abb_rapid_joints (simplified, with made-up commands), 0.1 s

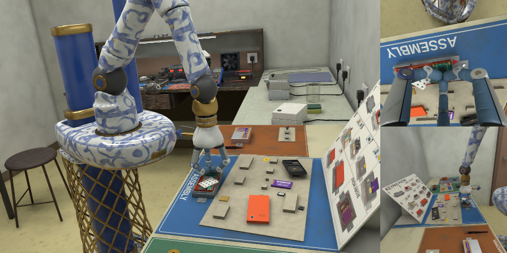R joints -25 31 -10 129 14 21 -79, 395 97 28, -1 0 -100, 13 99 0, 3, tips 0 -12 130, 7 3 129, -8 4 129. Torso joints 541. Base. Camera 1035 -498 474, -73 61 -32, 66 74 -10
MoveAbsJ [-25.0,31.1,-10.0,128.8,14.4,21.4,-79.4], v10, fine, tool0;
g_MoveTo 3.1;
Set_thumb [0.0,-11.6,130.1];
Set_index [7.5,3.5,129.3];
Set_middle [-7.8,4.1,129.4];
Set_torso [541.1];
Set_base [0.0,0.0,0.0];

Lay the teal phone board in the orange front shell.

MoveAbsJ [-24.6,31.7,-9.7,128.8,14.5,20.8,-79.6], v30, fine, tool0;
g_MoveTo 11.6;
Set_thumb [0.0,-14.0,132.2];
Set_index [12.3,6.9,132.8];
Set_middle [-11.7,7.1,132.9];
Set_base [-0.1,0.1,0.0];
